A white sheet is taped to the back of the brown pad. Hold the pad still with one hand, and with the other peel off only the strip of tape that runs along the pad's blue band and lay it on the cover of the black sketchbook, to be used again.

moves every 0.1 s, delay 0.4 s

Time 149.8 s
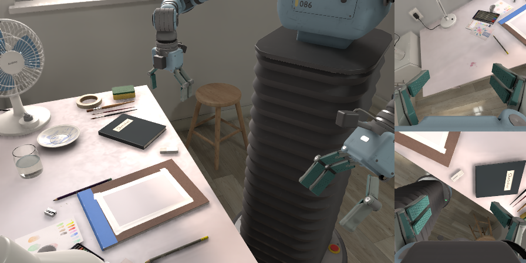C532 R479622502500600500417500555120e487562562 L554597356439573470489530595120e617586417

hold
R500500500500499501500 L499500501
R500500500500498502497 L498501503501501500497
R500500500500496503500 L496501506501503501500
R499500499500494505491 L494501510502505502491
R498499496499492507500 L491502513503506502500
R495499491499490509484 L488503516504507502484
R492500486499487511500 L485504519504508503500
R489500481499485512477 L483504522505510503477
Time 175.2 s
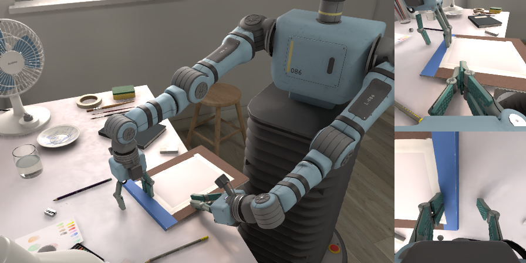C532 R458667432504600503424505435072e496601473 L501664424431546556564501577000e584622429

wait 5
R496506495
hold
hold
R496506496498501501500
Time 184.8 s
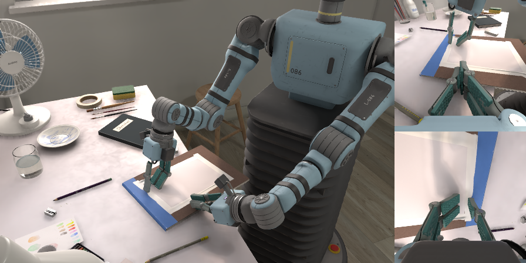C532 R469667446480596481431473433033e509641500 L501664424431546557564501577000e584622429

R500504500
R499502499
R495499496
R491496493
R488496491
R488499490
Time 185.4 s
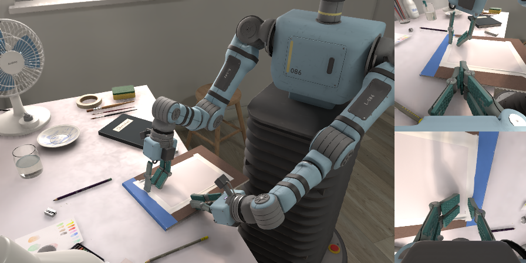C532 R470667446481596481431473433033e509641500 L501664424431546557564501577000e584622429

R492502493500500500500
R496505497
R499509500500500500510
R501511501
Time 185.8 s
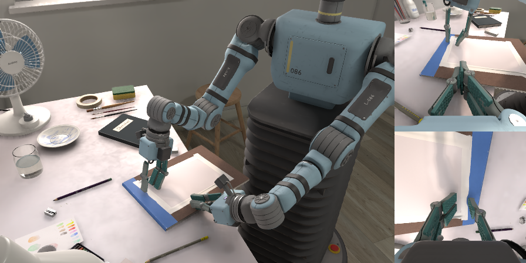C532 R467665444483597483430476433036e507638497 L501664424431546556564501577000e584622429

R503514503500500500497
R504513503
R502512501
R499512499
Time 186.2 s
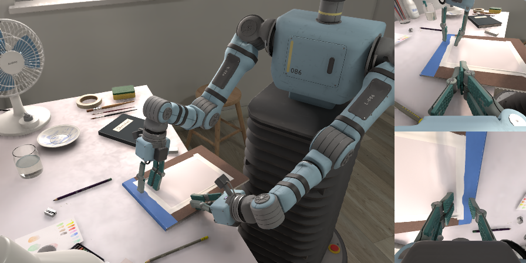C532 R466664443483597483430476433039e506637496 L501664424431546556564501577000e584622429

hold
hold
R499510499
hold
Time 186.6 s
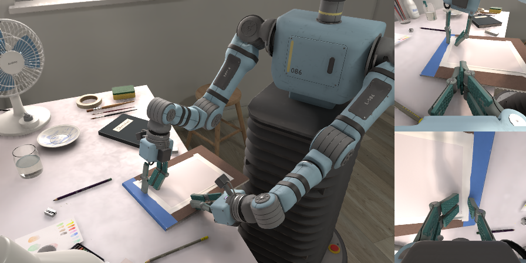C532 R468667445483597483430476432034e507639498 L501664424431546556564501577000e584622429

R500510499
hold
R501510500
hold
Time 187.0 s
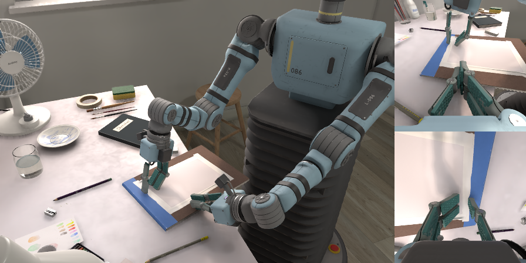C532 R468667445482597482431475433034e508639498 L501664424431546556564501577000e584622429

hold
R502510501
hold
R503510502501500498507
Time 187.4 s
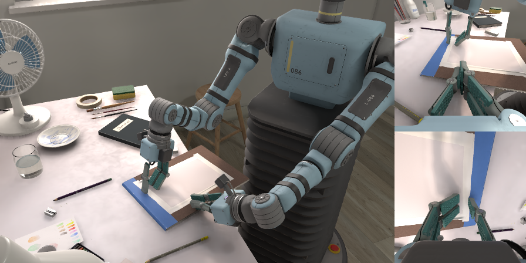C532 R468667445481597482431474433034e508640499 L501664424431546556564501577000e584622429

hold
R504510502
R504509503
hold
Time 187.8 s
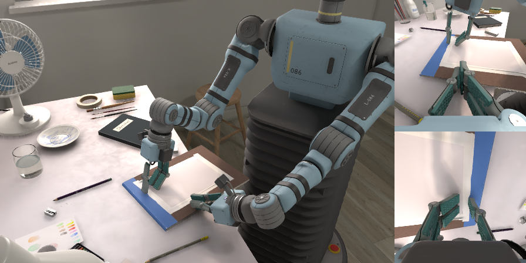C532 R468667445481596481431473433035e508640499 L501664424431546556564501577000e584622429

R505509503
R505510503
R504510503
R504509503
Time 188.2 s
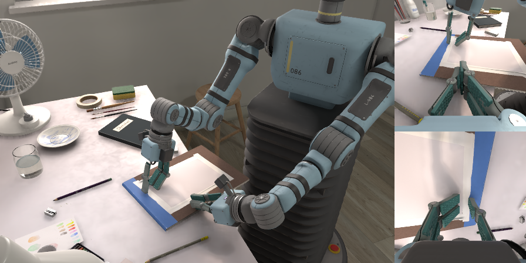C532 R468667445480596480431472433035e509641500 L501664424431546556564500577000e584622429

R504509503
R504510503
R504510504
R505509504
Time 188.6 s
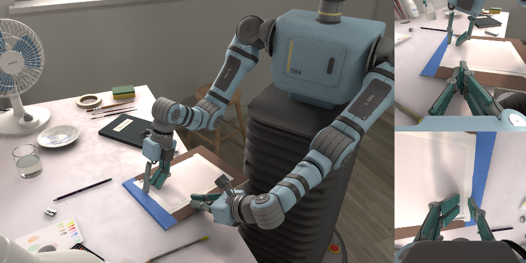C532 R469667445480596480431472433034e509641501 L501664424431546556564501577000e584622429

hold
R503509503
hold
hold
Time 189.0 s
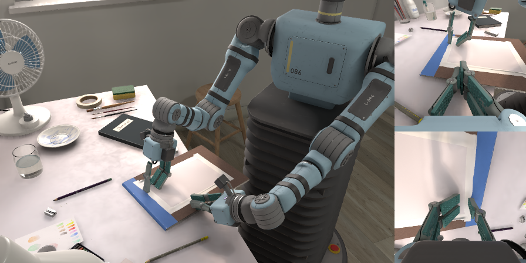C532 R469667446480596480431471433034e509641501 L501664424431546557564500577000e584622429

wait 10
R501507502
R500503500
R495499497
R490495492502500498500
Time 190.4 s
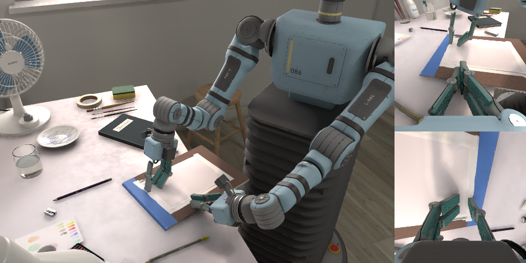C532 R470667446480596480431472433034e509642501 L501664424431546556564501577000e584622429

R486495489
R486497488
R488500490
R491502493
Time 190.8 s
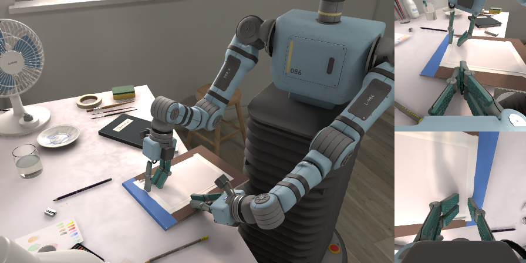C532 R469666446483597482430475433034e508641500 L501664424431546556564501577000e584622429

R496505497
R499508500
R501512502
R503514503
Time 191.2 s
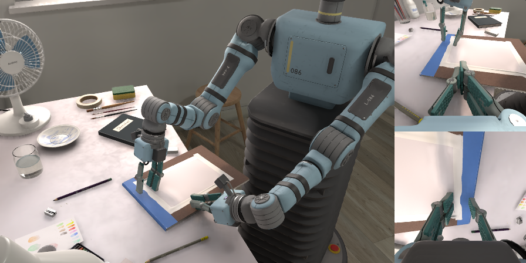C532 R465664442483597483430476432038e505636495 L501664424431546556564501577000e584622429

R503515503
R502516502
R501515501
R500513500
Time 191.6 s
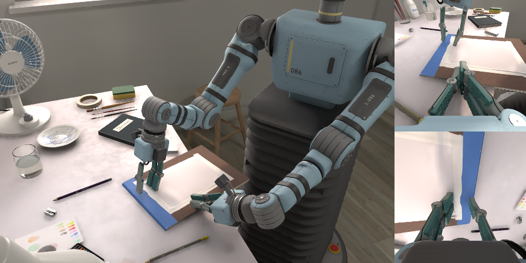C532 R465664442483597483430476433037e505636495 L501664424431546556564501577000e584622429

R498511498
hold
hold
R498510498
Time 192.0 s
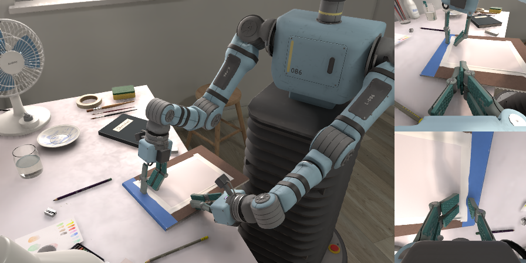C532 R467667444483597483430476433034e507638497 L501664424431546556564501577000e584622429

R499510499
R500510500
hold
R501511500
R502511501
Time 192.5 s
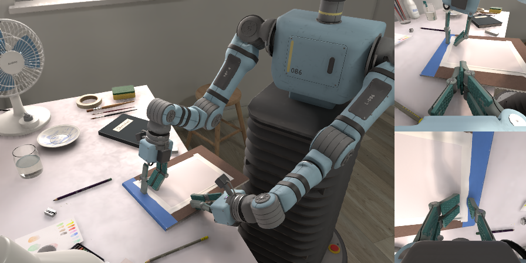C532 R467667444482597483430475433034e507639498 L501664424431546556564501577000e584622429

hold
R503511502
R504511502
R504511503
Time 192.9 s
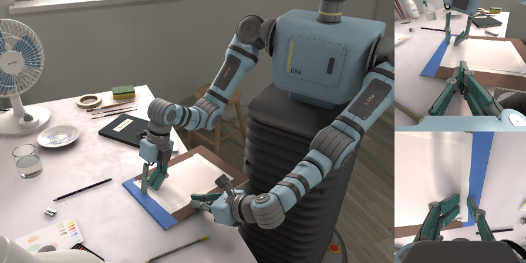C532 R468667444481597482431474433034e508639498 L501664424431546556564501577000e584622429

hold
hold
hold
R504510503
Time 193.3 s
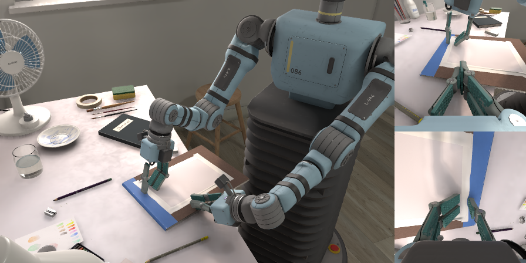C532 R468667445480596481431473433034e508640499 L501664424431546556564501577000e584622429

hold
R504511503
R505510504
hold
R505510504503499496507
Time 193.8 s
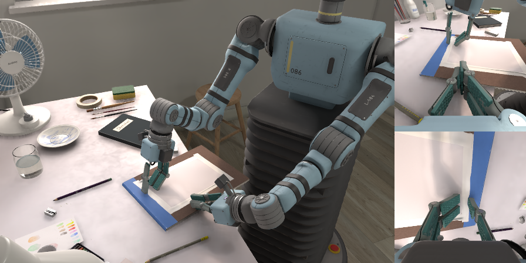C532 R468667445480596481431472433034e508640500 L501664424431546556564501577000e584622429

R506510505
hold
R506510505
R506510505503500496500
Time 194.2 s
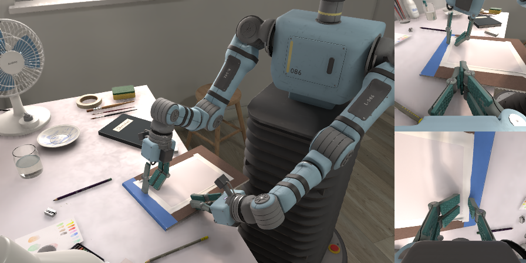C532 R468667445480596480431472433034e509641500 L501664424431546557564500577000e584622429

hold
hold
hold
R505509504
